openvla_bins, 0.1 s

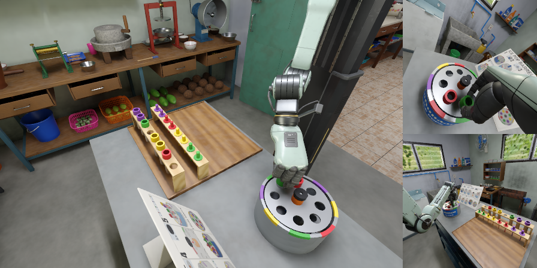R 248 130 604, 1 75 66, -4 66 -75, 16, tips 20 31 149, 21 78 150, 8 54 76, -13 52 67. Camera 648, 0 -76 -65

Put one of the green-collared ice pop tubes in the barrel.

128 128 128 128 128 128 3 128 128 128 128 128 128 128 128 128 128 128 128
